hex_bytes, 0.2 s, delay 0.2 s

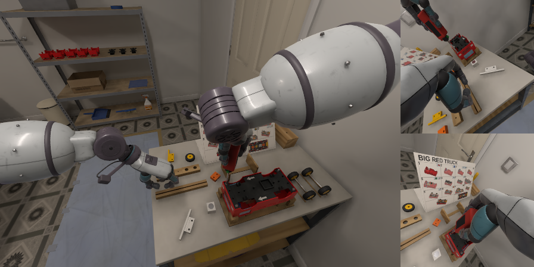R 102 397 350, -1 100 0, 68 1 74, 38, tips 24 26 153, 34 81 155, 8 88 155. L -142 547 325, 1 100 0, -99 1 -10, 4, tips 24 -41 134, 27 -76 136, 9 -54 93. Base. Camera 663, 0 66 76, 100 0 0

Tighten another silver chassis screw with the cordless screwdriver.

7FF8057F47FE7FB734CE3800800800800800800800800800800800800800800800F82800800800800800800800800800800800800
